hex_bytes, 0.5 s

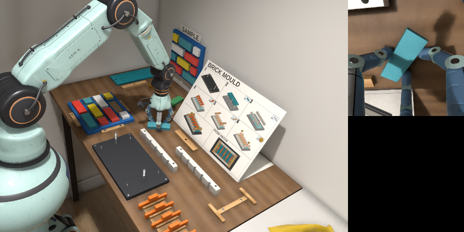R 12 826 1092, 0 100 -1, 1 1 100, 46, tips 0 -32 147, 26 16 147, -26 16 147. Base. Camera 844, 5 58 81, 100 -9 0

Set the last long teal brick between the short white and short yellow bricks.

807807692800800800CCD8008437F17D67DE7FC8357DE7FE800800800
